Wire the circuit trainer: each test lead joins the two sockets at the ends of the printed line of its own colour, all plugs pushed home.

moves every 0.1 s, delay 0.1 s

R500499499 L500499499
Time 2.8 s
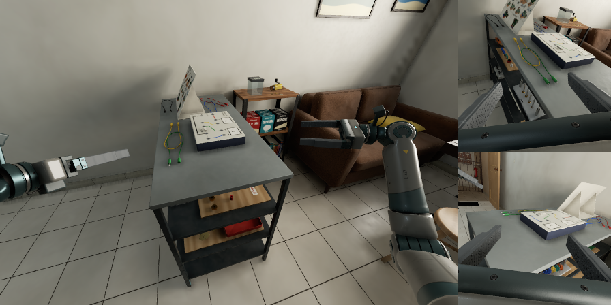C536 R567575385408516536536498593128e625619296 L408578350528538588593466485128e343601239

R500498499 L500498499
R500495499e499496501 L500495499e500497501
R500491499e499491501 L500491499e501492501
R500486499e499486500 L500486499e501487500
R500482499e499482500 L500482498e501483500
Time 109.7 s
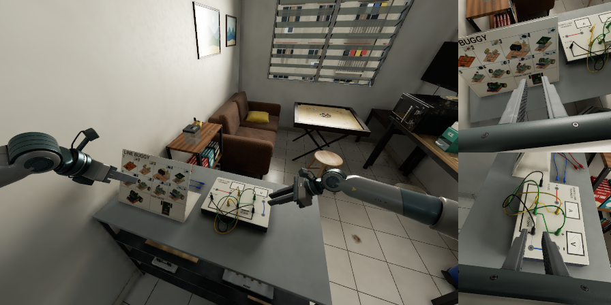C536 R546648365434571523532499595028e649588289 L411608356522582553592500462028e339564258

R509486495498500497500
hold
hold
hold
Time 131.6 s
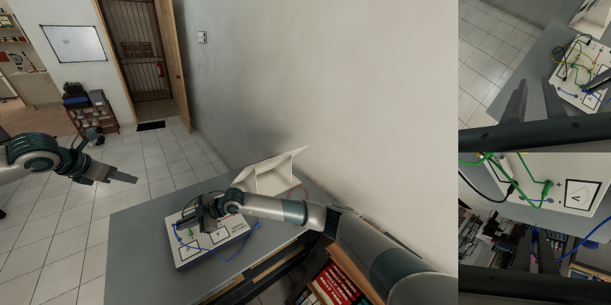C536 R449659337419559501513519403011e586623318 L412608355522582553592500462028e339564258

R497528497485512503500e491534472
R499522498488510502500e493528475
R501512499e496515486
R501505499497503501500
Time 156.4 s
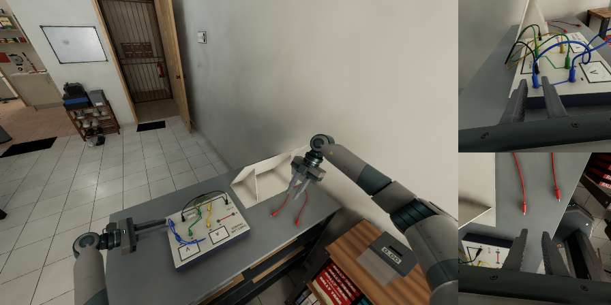C536 R570653372468592479554499416028e625601309 L429672350577536552555501417028e422662244

R478556510493495510500 L469450491490491509500e459491498
R482548506494496509500 L461455496489489510500e445485499
R486537503496497507500 L452462499489488510500e438480502
R492522500498498504500 L444471501490488510500e442477506
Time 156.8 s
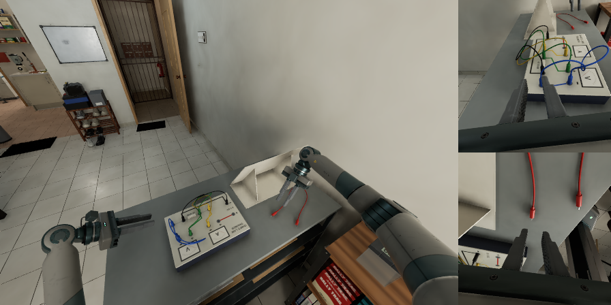C536 R563672376458585468559499420028e612609315 L418656346567550554564498423028e410659242

L441477502490488510500e449476509
L441481502490487510500e447472504
L444485502490487511500e451471503
L450487502492489510500e460475504
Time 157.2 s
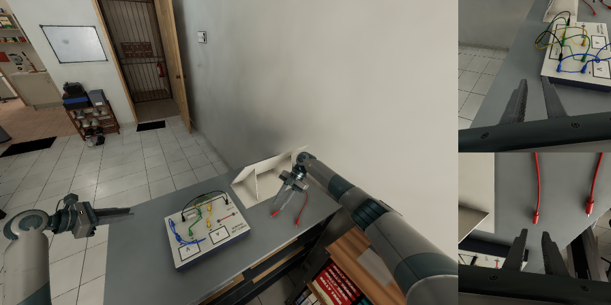C536 R561677376456583465561499421028e608611317 L395646347550567556576497436028e385648244

L457489501494491508500
L472493500
L487496500499497502500
hold
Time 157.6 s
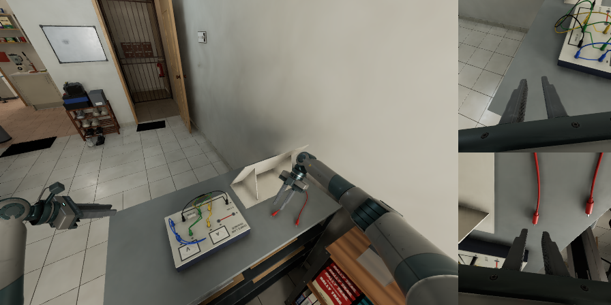C536 R561677376456583466561499421028e608611317 L382643348538574555582500443028e378642245

hold
hold
hold
hold
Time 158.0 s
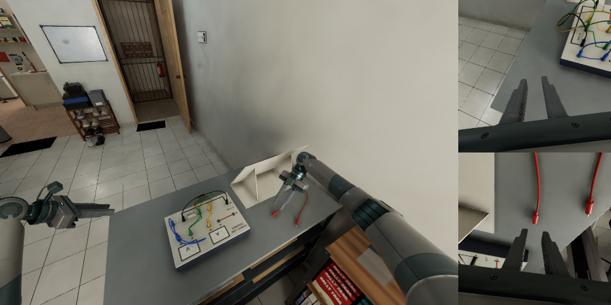C536 R561677376456583466561499421028e608611317 L382643348538574555583500444028e378643245

R501500499 L501499499
L502499499
hold
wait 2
R498508498
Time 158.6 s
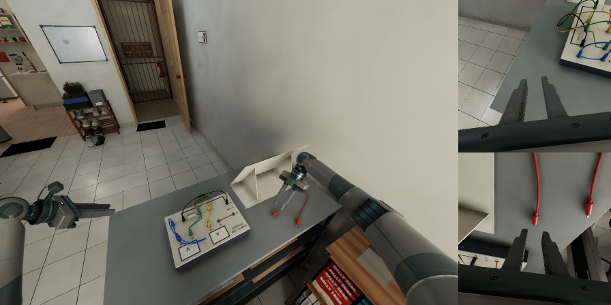C536 R561678376456583466561499421028e608611317 L382643348538574555583500444028e378643245

R495518497
R494526496501499501500
R495527496
R497522497
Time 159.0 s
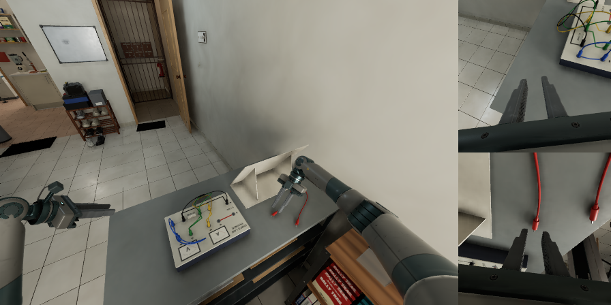C536 R560684376456583466561500421028e606612317 L382643348538574555583500444028e378643245

R498517498
R500511499
R500508499
R500504499
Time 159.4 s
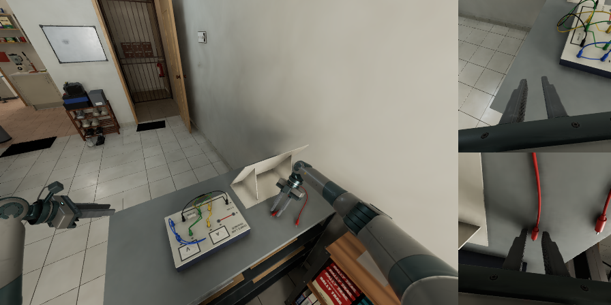C536 R559690375455583466561500421028e604615316 L382643348538574555583500444028e378643245

R500502499
hold
R501500499500500499472
hold
hold
